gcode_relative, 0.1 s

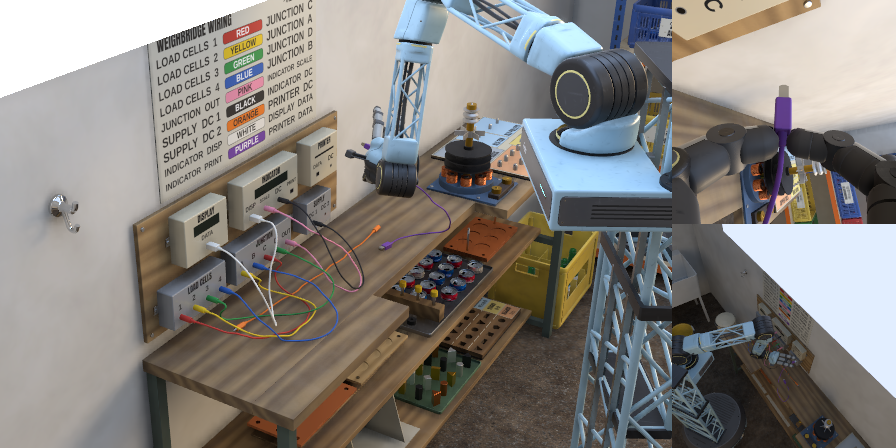R 458 -567 1077, 15 -98 -14, -34 -18 92, 5, tips 0 -16 159, 30 95 176, 0 12 161, -30 94 176. Base. Camera 536 1766 2041, 1 -89 -45, -100 -1 1

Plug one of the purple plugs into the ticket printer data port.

G91 G1 X9.5 Y15.5 Z-8.8 A-2.4 B3.2 C1.1 S0.0
M100 (middle) 0.0 0.0 -1.0
